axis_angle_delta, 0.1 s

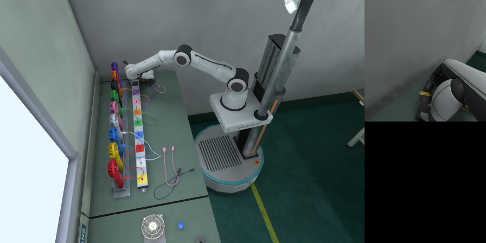R 590 -535 1, 14 -44 -89, -92 -39 5, 4, tips 26 49 154, 25 86 157, 9 62 105, -14 57 94, -31 55 85. Base. Camera 633 906 1137, -15 -62 -77, -97 25 -1

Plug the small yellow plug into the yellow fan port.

position: 0.0 0.2 -0.3; rotation: -0.56 0.75 0.34 0.7; gripper: 0.9; thumb: -0.5 -0.6 0.2; index: 0.0 0.0 0.0; middle: 0.0 0.0 0.0; ring: 0.0 0.0 0.0; little: 0.0 0.0 0.0
base: 0.0 0.0 0.0
